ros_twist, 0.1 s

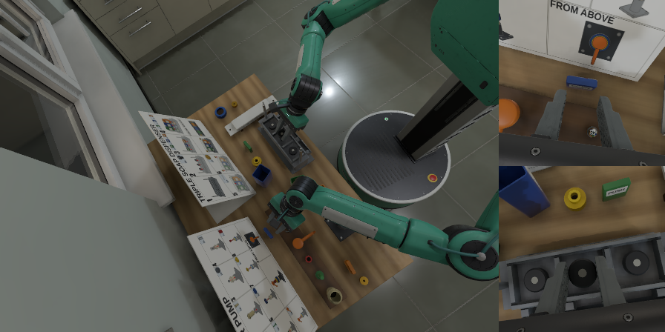R 615 -150 111, 47 7 -88, 13 -99 0, 30. L 785 131 91, 53 13 -84, 23 -97 0, 35. Camera 760 226 958, 2 -35 -94, -90 41 -17

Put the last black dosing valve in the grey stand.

right_twist: {linear: {x: -0.007, y: 0.005, z: -0.057}, angular: {x: 0.00, y: 0.00, z: 0.00}}
right_gripper: {position: 0.000}
left_twist: {linear: {x: 0.000, y: 0.000, z: 0.000}, angular: {x: 0.00, y: 0.00, z: 0.00}}
left_gripper: {position: 0.035}
